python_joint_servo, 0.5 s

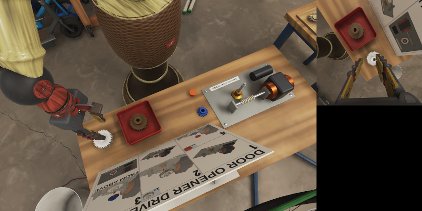R joints 62 29 12 103 10 36 72, 322 -486 90, 9 5 -99, 62 -78 1, 45. Torso joints 264. Camera 601 -447 643, -31 24 -92, 73 68 -7
arm.servo_j([1.082, 0.513, 0.210, 1.795, 0.175, 0.634, 1.248])
arm.gripper.move(0.045)
torso.move(0.264)

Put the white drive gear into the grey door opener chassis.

arm.servo_j([1.046, 0.537, 0.219, 1.782, 0.006, 0.588, 1.304])
